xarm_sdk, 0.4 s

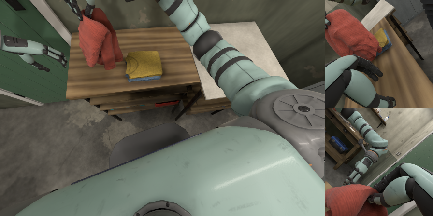R 526 66 252, 6 42 -91, 14 90 42, 0, tips 13 30 106, 18 42 106, 3 43 105. L 506 237 126, -1 0 -100, -9 100 0, 44, tips 13 -11 105, 18 -68 106, 4 -68 105. Base. Head -20 63. Camera 139 -16 475, 26 -16 -95, -34 -94 7
right.set_servo_cartesian([526.1, 65.5, 252.1, 155.1, -0.1, 171.1])
right.set_gripper_position(0)
right.move_thumb(12.7, 30.5, 105.8)
right.move_index(17.6, 42.5, 105.6)
right.move_middle(3.5, 43.4, 105.3)
left.set_servo_cartesian([505.7, 236.9, 126.5, -179.7, -0.4, -175.0])
left.set_gripper_position(464)
left.move_thumb(12.9, -11.1, 104.7)
left.move_index(17.6, -67.6, 105.6)
left.move_middle(3.7, -67.8, 105.3)
base.move(0.0, 0.0, 0.0)
head.move(-20.2, 63.0)

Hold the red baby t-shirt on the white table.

right.set_servo_cartesian([525.8, 62.7, 252.6, 155.0, -0.1, 171.1])
right.move_thumb(16.1, 60.2, 92.2)
right.move_index(15.7, 22.8, 95.7)
right.move_middle(4.1, 34.3, 100.4)
left.set_servo_cartesian([505.4, 234.4, 127.4, -179.9, -0.4, -175.0])
left.set_gripper_position(462)
left.move_thumb(12.7, -10.4, 104.8)
left.move_middle(3.8, -68.5, 104.9)
base.move(2.4, 18.1, 0.0)
